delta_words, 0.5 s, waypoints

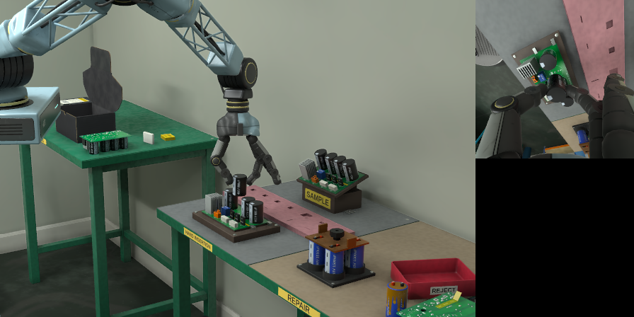R 2 622 2003, 1 99 -11, 100 0 9, 31, tips 0 -25 174, 30 104 173, 0 29 179, -30 99 174. Base. Camera 748, 0 27 96, 100 0 0

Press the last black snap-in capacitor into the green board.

R right 1 down 20 away 1 ccw 1 tipright 1 close 16t500515495i500504497m500480494r500496501 B500500500
